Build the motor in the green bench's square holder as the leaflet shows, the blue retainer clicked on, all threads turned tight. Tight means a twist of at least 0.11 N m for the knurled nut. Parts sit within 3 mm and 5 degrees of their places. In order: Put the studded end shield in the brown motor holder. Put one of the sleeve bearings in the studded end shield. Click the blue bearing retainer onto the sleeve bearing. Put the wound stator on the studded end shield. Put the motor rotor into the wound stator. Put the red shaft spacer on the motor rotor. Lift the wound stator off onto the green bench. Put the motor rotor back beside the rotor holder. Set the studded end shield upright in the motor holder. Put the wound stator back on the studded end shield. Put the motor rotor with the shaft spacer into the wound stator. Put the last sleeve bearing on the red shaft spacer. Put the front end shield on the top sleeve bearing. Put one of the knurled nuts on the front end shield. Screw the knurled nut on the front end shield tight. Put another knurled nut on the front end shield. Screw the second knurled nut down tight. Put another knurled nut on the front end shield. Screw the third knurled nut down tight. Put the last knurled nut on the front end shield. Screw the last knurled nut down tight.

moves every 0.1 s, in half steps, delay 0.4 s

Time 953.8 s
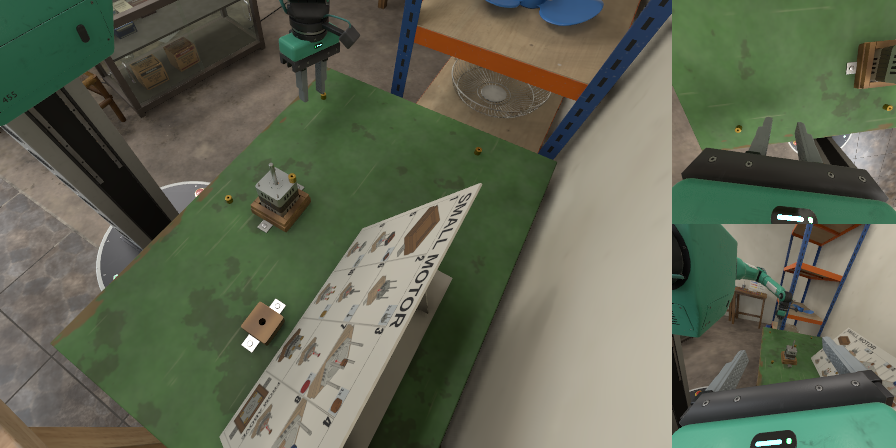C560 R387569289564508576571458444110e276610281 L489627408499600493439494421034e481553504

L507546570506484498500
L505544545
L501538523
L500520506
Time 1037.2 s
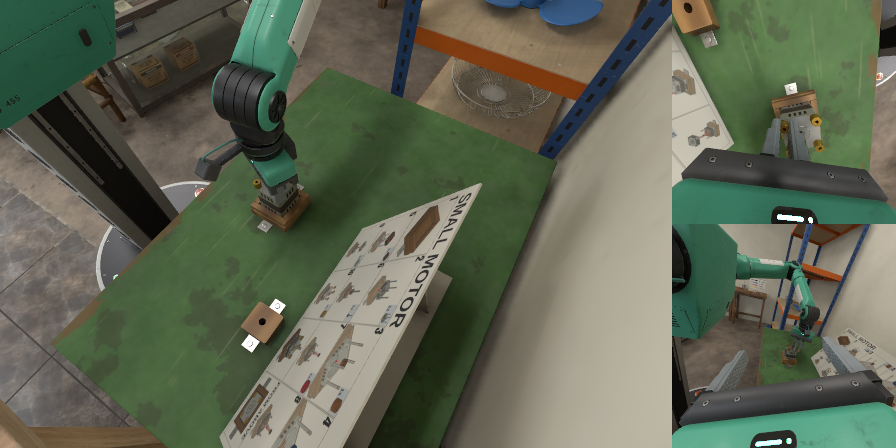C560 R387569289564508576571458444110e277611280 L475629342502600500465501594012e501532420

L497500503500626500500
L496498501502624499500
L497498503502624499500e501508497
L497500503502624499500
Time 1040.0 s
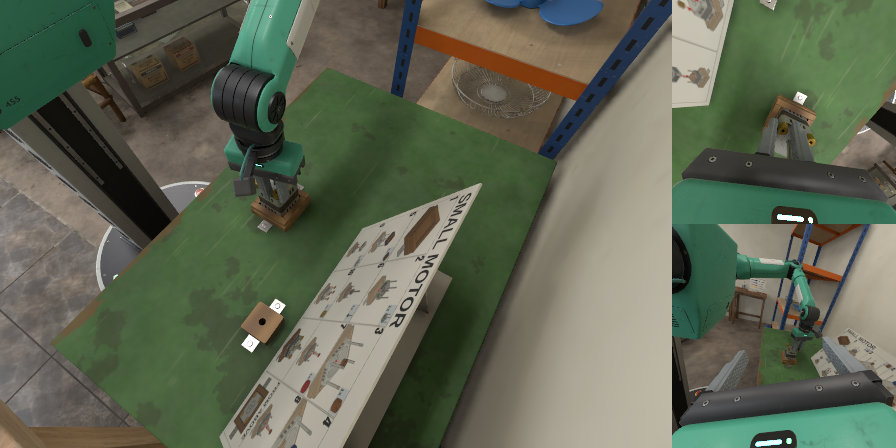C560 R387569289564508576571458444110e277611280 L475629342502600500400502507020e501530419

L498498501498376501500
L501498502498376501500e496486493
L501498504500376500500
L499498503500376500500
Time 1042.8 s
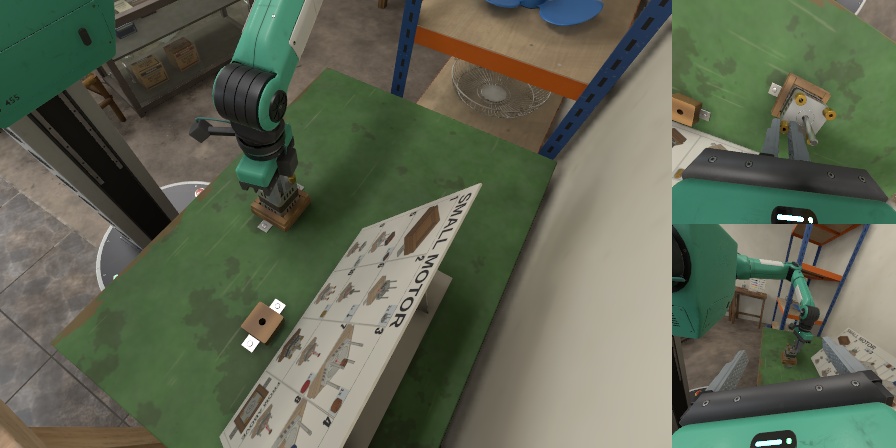C560 R387570289564508576571458444110e277611280 L475629342502600499549500587013e502533421

L499498503502616499500e500502500
L499498503500576500500
L499498503500530500500
hold
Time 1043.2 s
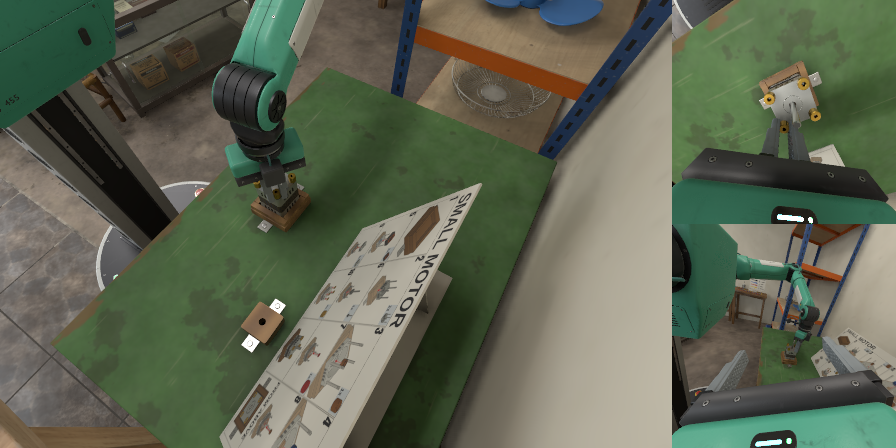C560 R387569289564508576571458444110e277611280 L475629342502600499599498515013e502535422

hold
L499496503500450500510
L499496503500400500507
L499498503497376499500e499494496
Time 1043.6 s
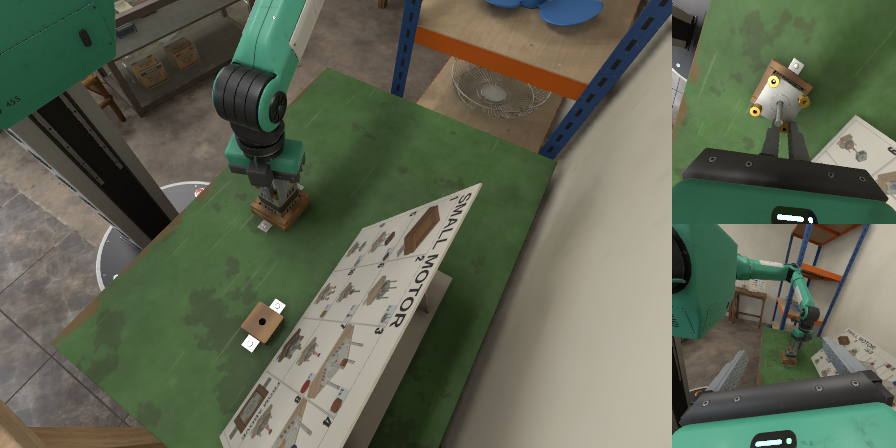C560 R387569289564508576571458444110e277611280 L475629342502600500598498482013e502535422

L499500503497376499500
L499498504498376501500
L499500504499376503500e499498496
L501498502498374501500
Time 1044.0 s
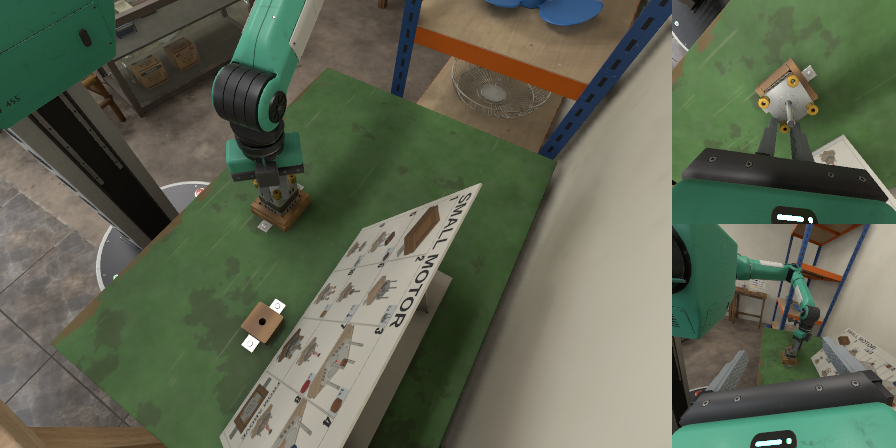C560 R387569289564508576571458444110e277611280 L475629342502600499588498547020e502534421

L500498500500374500500
L499498503498376501500e496492495
L499500503498376501500
L499498503498376501500
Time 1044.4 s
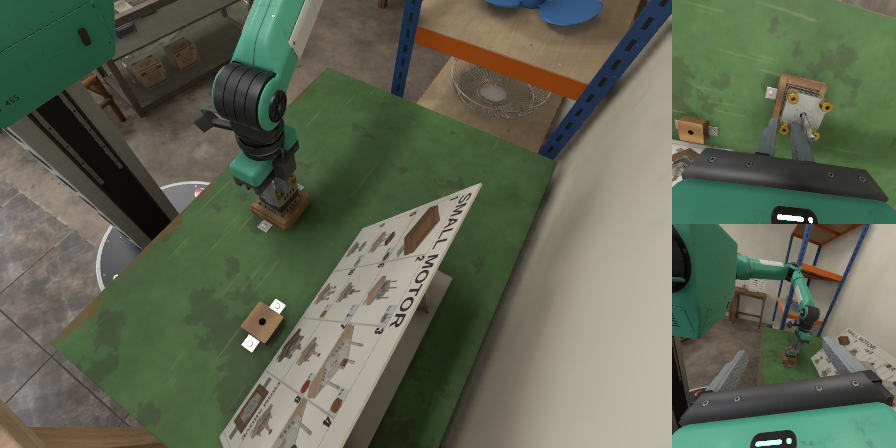C560 R387569289564508576571458444110e277611280 L475629342502600500529500596020e502533421

L499498503500374500500
L499498503500374500500e497490492
L499498503498376501500
L499498503497376499500
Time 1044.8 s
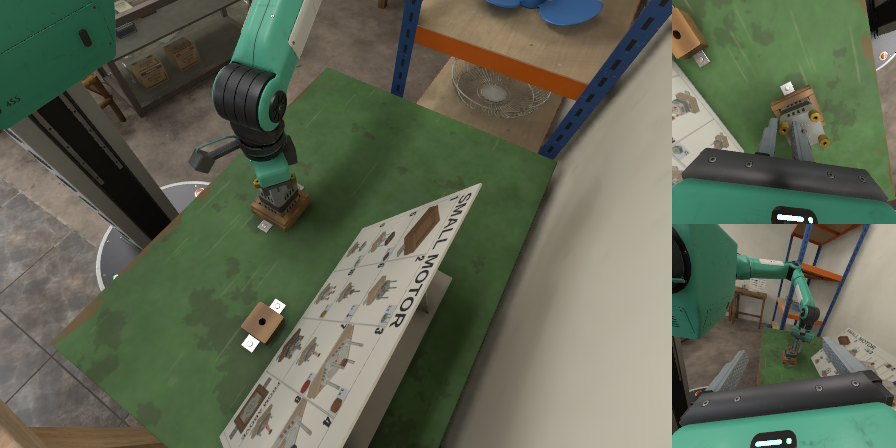C560 R387569289564508576571458444110e277611280 L475629342502600500443501582020e501532420

L499500504500376500500e496488493
L501498502500376500500
L501498502498374501500
L499498503497374499500
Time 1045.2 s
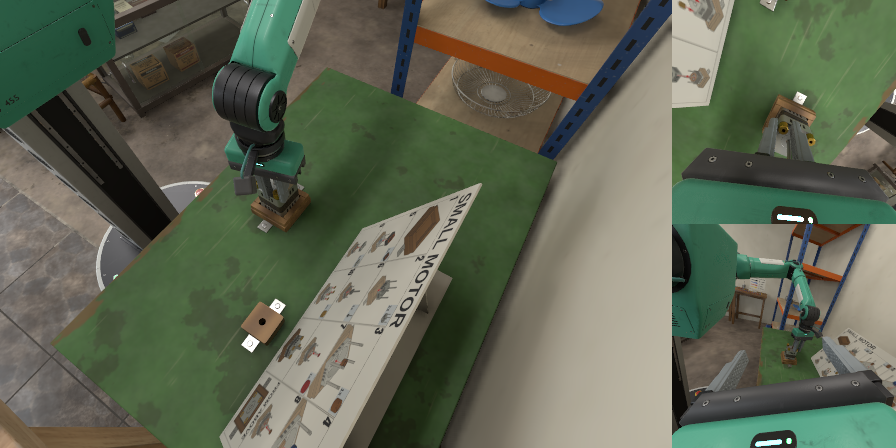C560 R387569289564508576571458444110e277611280 L475629342502600500400502496020e501530420

L499498503500374500500e497492491
L499498503500376500500
L499500503500376500500e494486489
L499500503498376501500
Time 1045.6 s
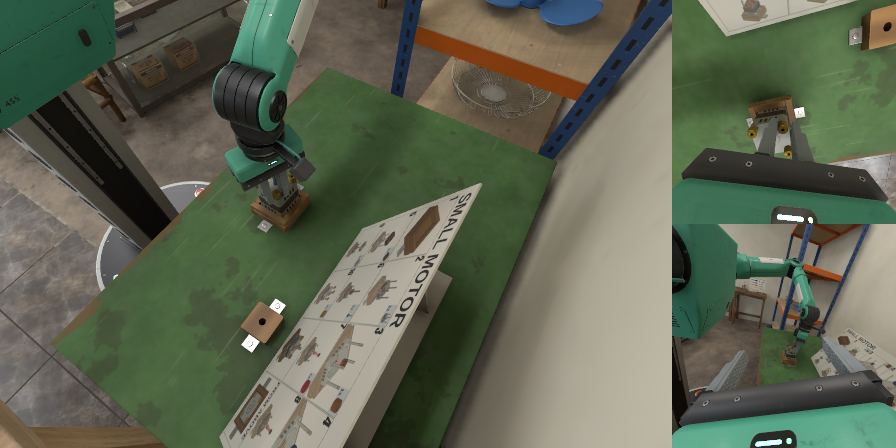C560 R387569289564508576571458444110e277611280 L475629342502600499433501426020e500528419

L501496502498392501480
L499498504500474500500
L499498503500566500500e502506499
L499500503500614500500
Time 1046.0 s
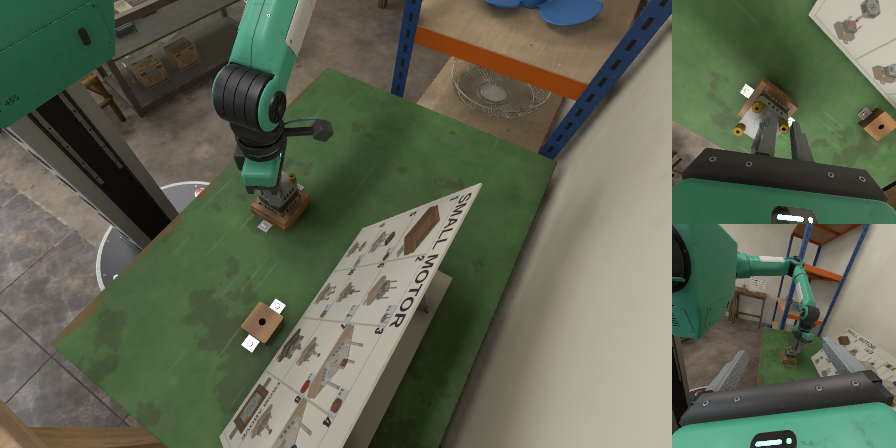C560 R387569289564508576571458444110e277611280 L475629342502600500516499401020e499525417

L499500503500624500500
L501500502502626499500e503512503
L500500500500626500500
L500498500499626498500
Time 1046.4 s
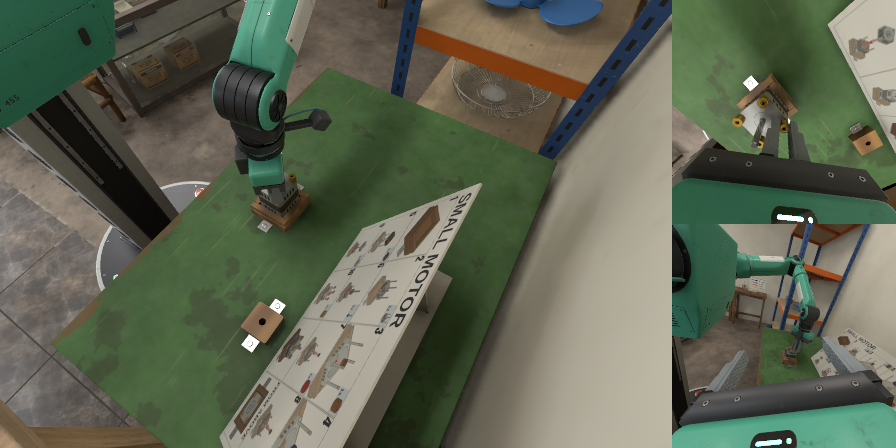C560 R387569289564508576571458444110e277611280 L475629342502600500483500402013e499526418

L500498500499624498500e506514504
L498498501500624500500
L498498501500626500500e503510501
L498498501500626500500
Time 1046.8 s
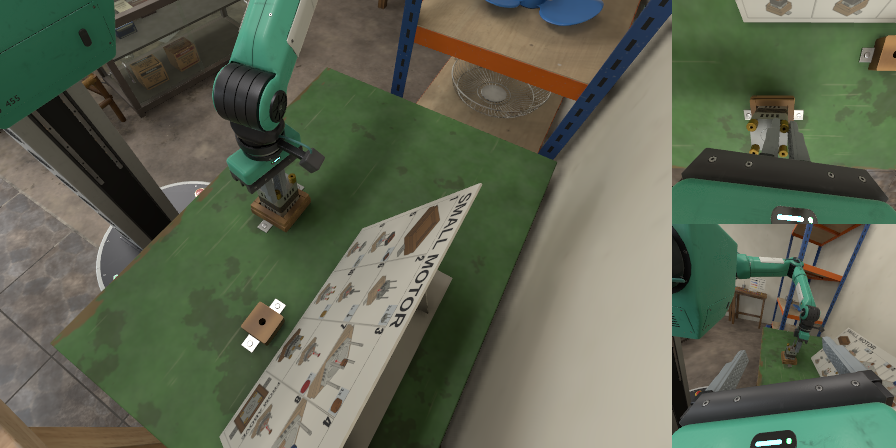C560 R387569289564508576571458444110e277611280 L475629342502600500412502453013e500528419

L498498501500624500500
L498498501500624500500e503512503
L498498501500626500500
L498498501500626500500e500504500
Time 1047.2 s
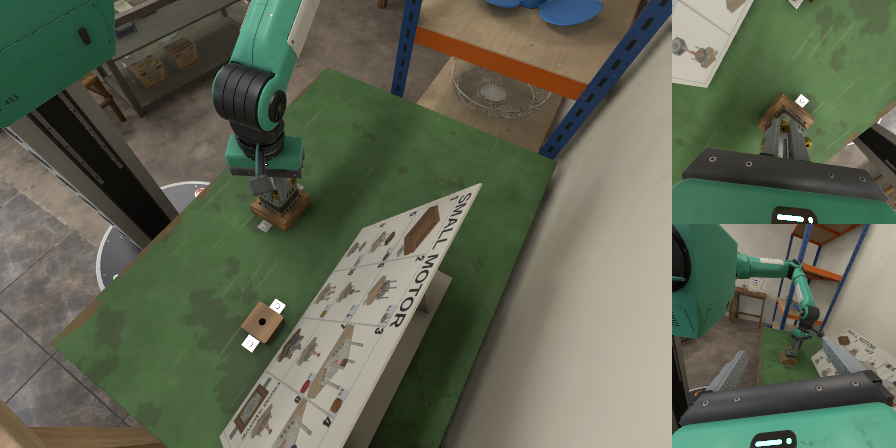C560 R387569289564508576571458444110e277611280 L475629342502600500404502529013e501530420

L498498501500624500500
L498498501500624500500
L498498501500626500500e503508501
L498498501500626500500
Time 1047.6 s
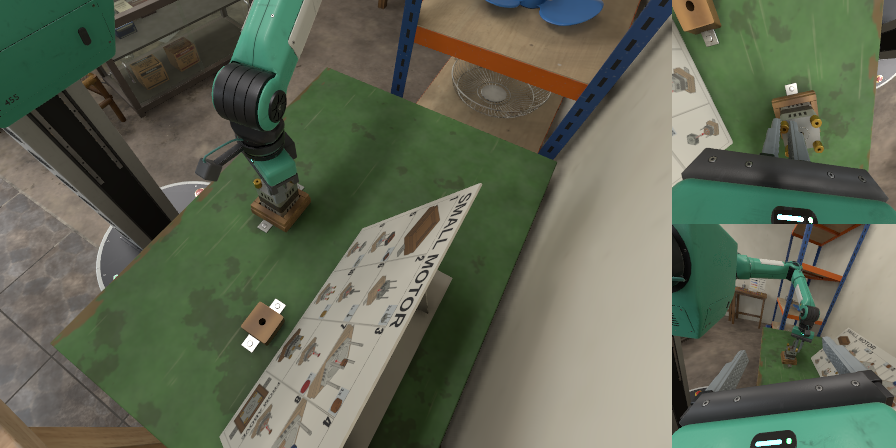C560 R387569289564508576571458444110e277611280 L475629342502600500474501596012e502532421

L498498501502626499500
L498498501502624499500e502508499
L499498503500624500500
L499498503500626500500e500502500
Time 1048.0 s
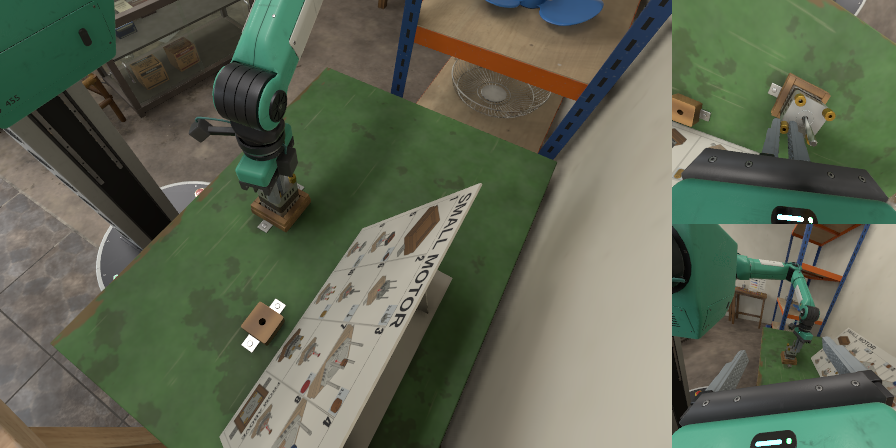C560 R387569289564508576571458444110e277611280 L475629342502600499550500587012e502533421

L499498503500618500500
L498498501502576499500
hold
hold
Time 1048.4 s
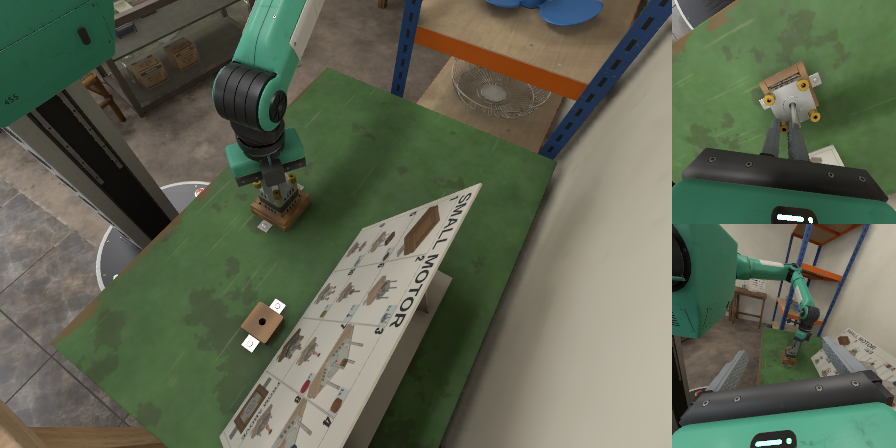C560 R387569289564508576571458444110e277611281 L475629342502600499600498504012e502535422

hold
L499498503497450499510
L499498503497400499508e499498498
L499498503498376501500
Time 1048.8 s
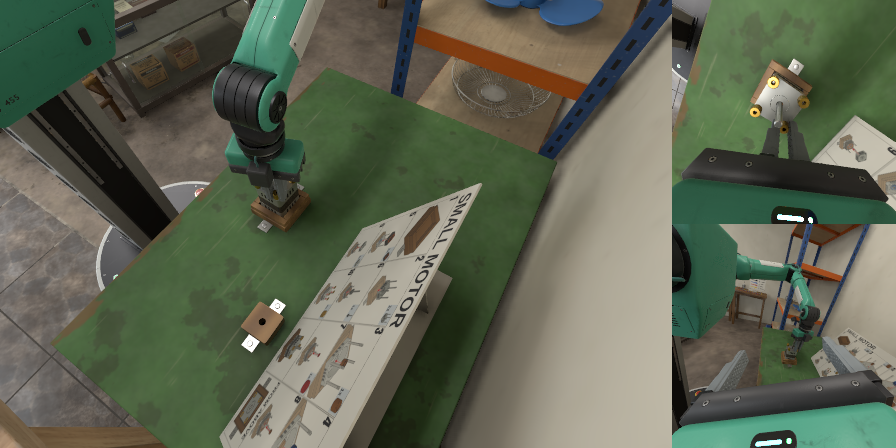C560 R387569289564508576571458444110e277611280 L475629342502600500598498482012e502535422

L499498503498374501500e498494494
L501500502498374501500
L501498502498376501500e496490495
L499500503498376501500
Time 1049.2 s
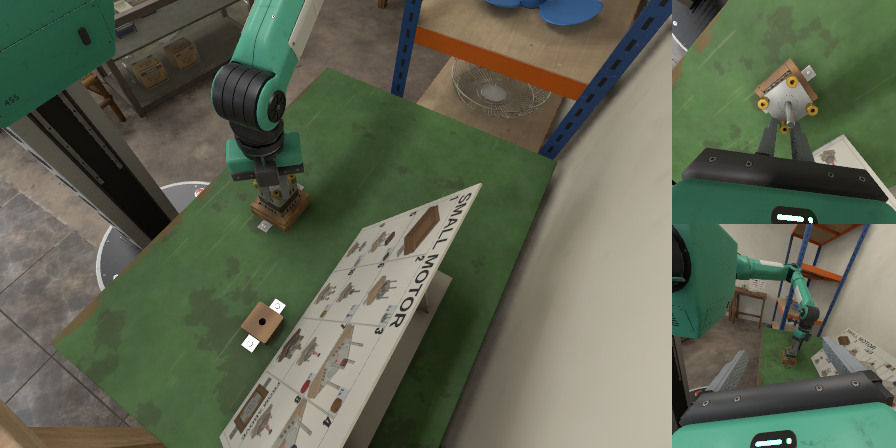C560 R387569289564508576571458444110e277611281 L475629342502600500593498537020e502535422

L499498503500374500500
L499498503500374500500
L499498503498376501500e499492496
L499498503498376501500
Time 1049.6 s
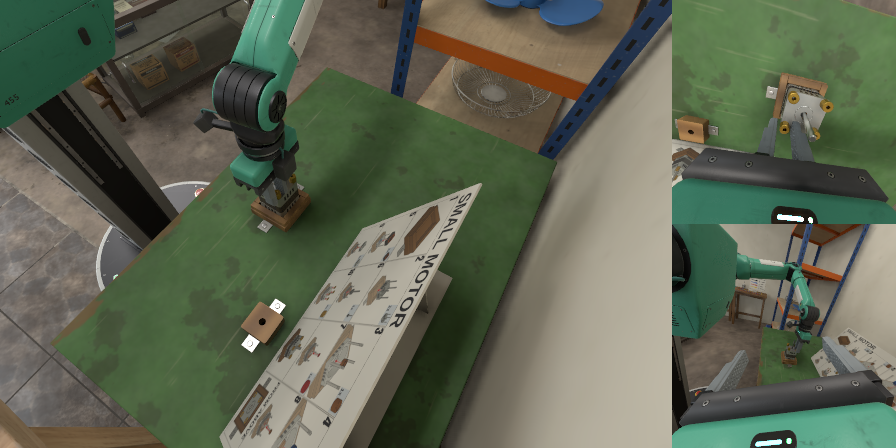C560 R387569289564508576571458444110e277611280 L475629342502600500518500598020e502533421

L499498503498374501500
L499500503498374501500e496490495
L501498502497376499500
L501496502499376498500
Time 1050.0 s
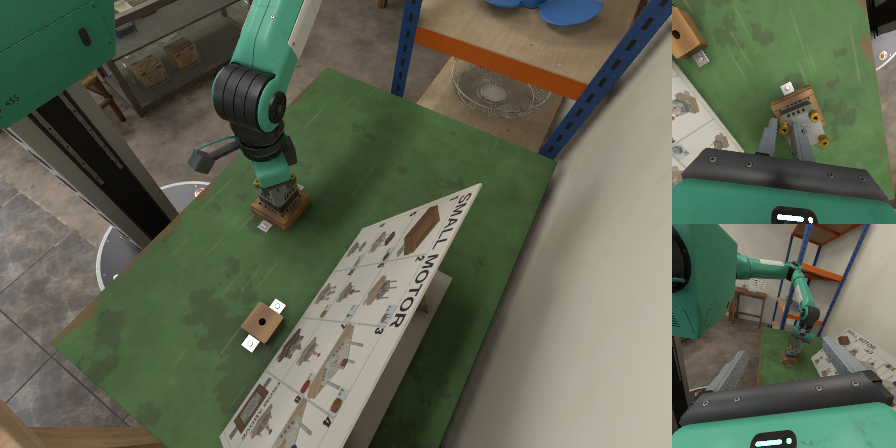C560 R387569289564508576571458444110e277611280 L475629342502600500443501582020e501532420

L499498504500376500500
L499500504498374501500e499494496
L499500503498374501500
L498498501498376501500e495488491
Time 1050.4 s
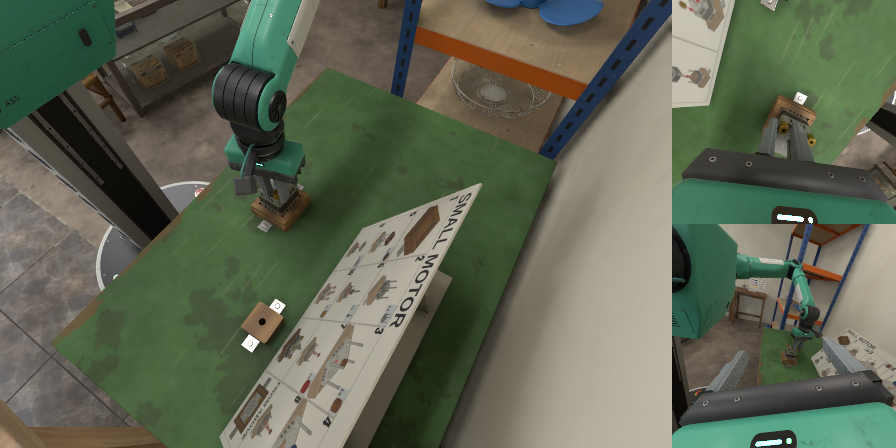C560 R387569289564508576571458444110e277611280 L475629342502600500400502495020e501530419

L498498501498376501500
L499498503500376500500
L499498504500376500500e495488491
L501498502500376500500
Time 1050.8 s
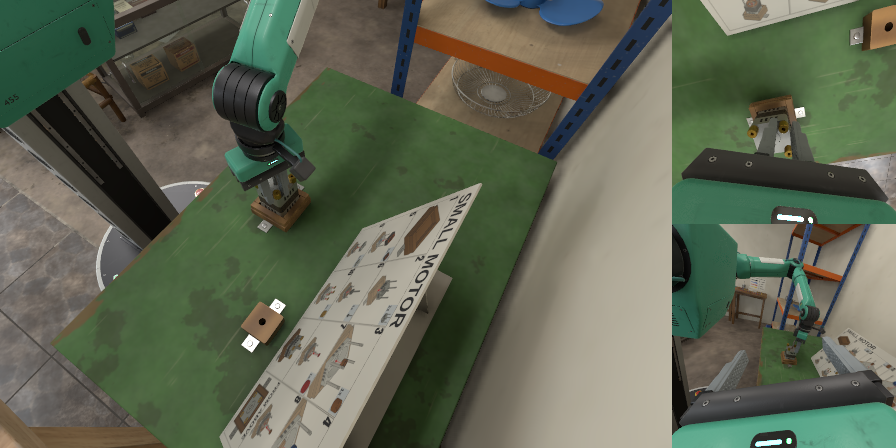C560 R387569289564508576571458444110e277611280 L475629342502600499433501426020e500528419

L499498503498390501480
L499500503500474500500
L501498502500566500500e502506499
L501498502500614500500
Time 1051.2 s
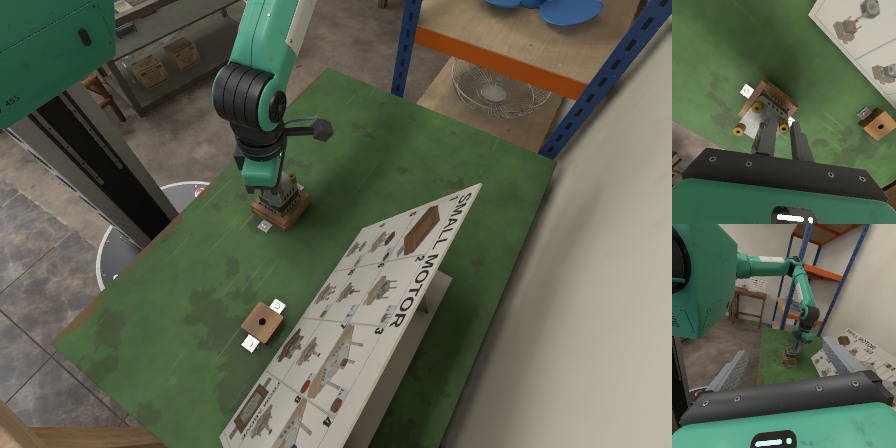C560 R387569289564508576571458444110e277611280 L475629342502600500526499403017e499525417

L501498502500626500500
L501498502499626498500e503514503
L500498500499626498500
L500498500500626500500
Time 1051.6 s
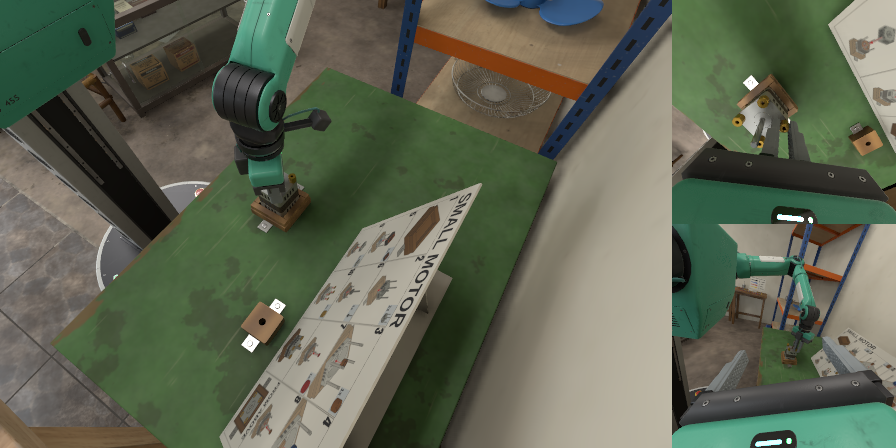C560 R387569289564508576571458444110e277611280 L475629342502600500494500400013e499526418

L500498500500626500500e503510503
L500498500500624500500
L498498501500624500500
L498498501500626500500e503512503
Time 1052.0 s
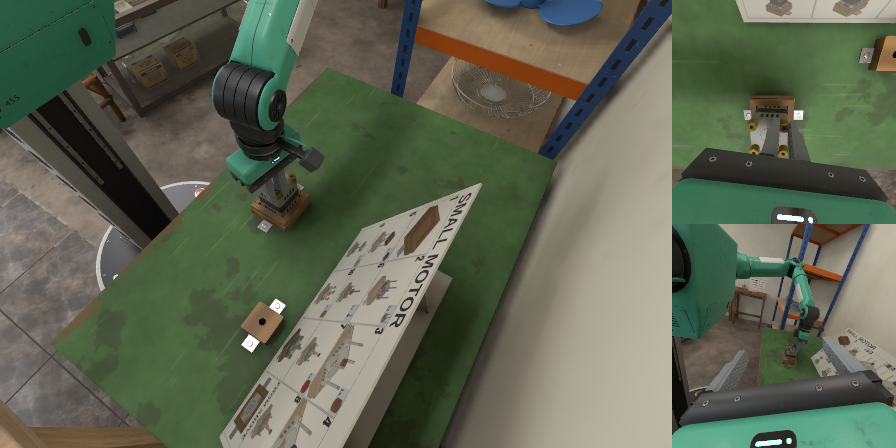C560 R387569289564508576571458444110e277611280 L475629342502600500418502443013e500529419

L498498501500626500500
L498498501500626500500e503508501
L498498501500624500500
L498498501500626500500
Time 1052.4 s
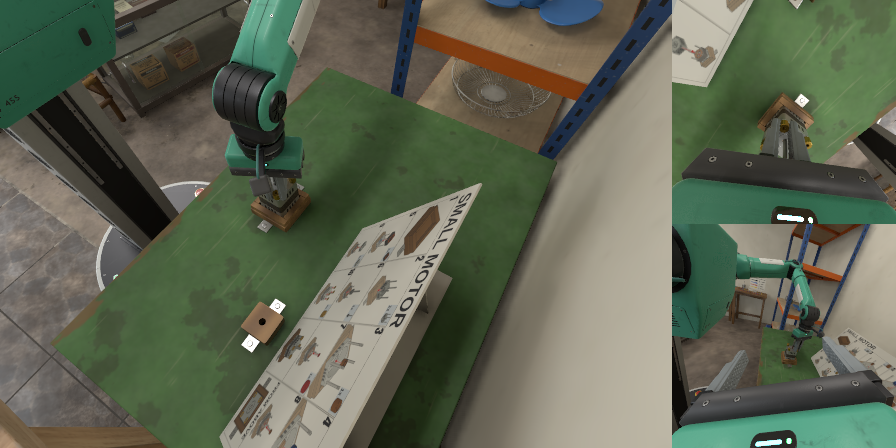C560 R387569289564508576571458444110e277611280 L475629342502600500404502529013e501531420

L496498501500626500500e501506504
L496498501500626500500
L496498501500624500500
L496498501501624502500e503508501
